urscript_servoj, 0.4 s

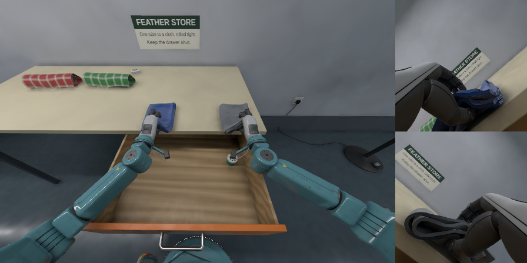R joints 37 41 -54 109 -45 -53 89, 615 -199 842, 79 -1 -62, 62 0 79, 35, tips 16 23 124, 21 72 125, 4 74 125. L joints 25 28 -36 108 -45 -42 72, 616 180 842, 79 0 -62, -62 1 -79, 35, tips 16 -23 124, 21 -72 125, 4 -74 125. Torso joints 217. Base. Head 0 49. Camera 185 0 1268, 66 0 -75, 0 -100 0
servoj([0.6416, 0.7149, -0.9421, 1.9062, -0.7819, -0.9235, 1.5488]) # right
rq_move(161) # right
set_thumb([0.016, 0.023, 0.124]) # right
set_index([0.021, 0.072, 0.125]) # right
set_middle([0.004, 0.074, 0.125]) # right
servoj([0.4344, 0.4888, -0.6302, 1.8934, -0.7889, -0.7331, 1.2590]) # left
rq_move(162) # left
set_thumb([0.016, -0.023, 0.124]) # left
set_index([0.021, -0.072, 0.125]) # left
set_middle([0.004, -0.074, 0.125]) # left
set_torso([0.217])
set_base([0.000, 0.000, 0.0000])
set_head([0.0022, 0.8512])

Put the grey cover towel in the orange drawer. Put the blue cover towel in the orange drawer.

servoj([0.6282, 0.7171, -0.9419, 1.8986, -0.8137, -0.9083, 1.5742]) # right
rq_move(173) # right
set_thumb([0.015, 0.025, 0.124]) # right
set_index([0.021, 0.068, 0.125]) # right
set_middle([0.004, 0.070, 0.125]) # right
servoj([0.4222, 0.4808, -0.6249, 1.8860, -0.8212, -0.7199, 1.2782]) # left
rq_move(186) # left
set_thumb([0.015, -0.031, 0.123]) # left
set_index([0.021, -0.067, 0.125]) # left
set_middle([0.004, -0.069, 0.125]) # left
